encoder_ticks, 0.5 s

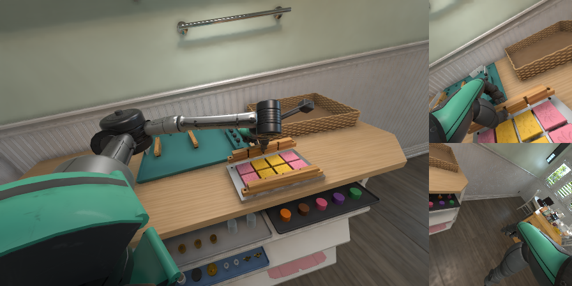R joints 92 78 -35 112 -94 102 -151, 444 -358 293, 0 0 -100, 100 0 0, 96, tips 15 -12 123, 21 106 124, 4 106 125, -13 107 122, -28 104 102. L joints 100 68 -88 122 42 -100 114, 530 325 81, 27 5 -96, -47 -87 -17, 13, tips 14 -32 124, 23 -60 125, 7 -61 125, -10 -43 56, -22 -41 51. Torso joints 191. Base. Head 48 25. Camera 146 69 398, 51 68 -54, 73 -66 -14
3094,2937,1654,3320,976,3211,330,96,15,-12,123,21,106,124,4,106,125,-13,107,122,-28,104,102,3180,2822,1048,3439,2528,907,3347,13,14,-32,124,23,-60,125,7,-61,125,-10,-43,56,-22,-41,51,191,0,0,2048,2599,2338

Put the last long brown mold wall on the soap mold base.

3093,2937,1654,3320,977,3210,330,96,15,-12,123,21,106,124,4,106,125,-13,107,122,-28,104,102,3152,2812,1040,3427,2517,916,3372,0,17,-48,119,23,-53,123,6,-54,123,-10,-43,56,-21,-41,52,191,0,0,2048,2598,2338
